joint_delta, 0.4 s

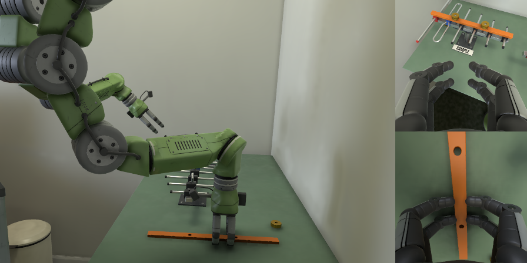R joints 15 -21 34 78 36 -111 -24, 390 -280 -3, 0 0 -100, 71 70 0, 15, tips 18 -16 129, 18 15 129, -18 15 130, -18 -16 130. L joints 29 -10 55 55 63 -89 60, 608 329 175, 64 -30 -71, -43 -90 0, 26, tips 18 21 147, 18 -21 147, -18 -21 147, -18 21 146. Torso joints 807. Base. Camera -178 -788 444, 66 72 -20, 74 -67 4

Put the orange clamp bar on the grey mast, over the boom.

R498475545535543420524485t500505497i500490495m500489494r500512494 L500499502501501498502501t500500500i500500500m500500500r500500500 T499 B500500500
